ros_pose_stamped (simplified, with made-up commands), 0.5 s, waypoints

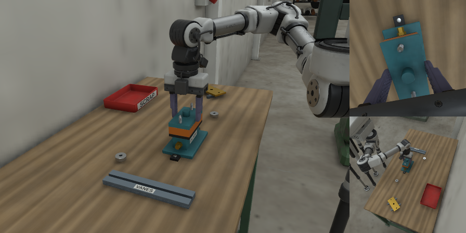R 597 -14 975, 0 0 -100, -100 0 0, 60. Base. Camera 347 662 1316, 35 -83 -43, -92 -38 -2
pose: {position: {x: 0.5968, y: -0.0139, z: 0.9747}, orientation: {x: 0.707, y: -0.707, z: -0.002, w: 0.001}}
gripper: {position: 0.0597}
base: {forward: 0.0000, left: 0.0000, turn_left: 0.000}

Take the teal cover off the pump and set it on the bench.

pose: {position: {x: 0.5968, y: -0.0139, z: 0.9997}, orientation: {x: 0.707, y: -0.707, z: -0.002, w: 0.000}}
gripper: {position: 0.0497}
base: {forward: 0.0004, left: 0.0003, turn_left: 0.000}
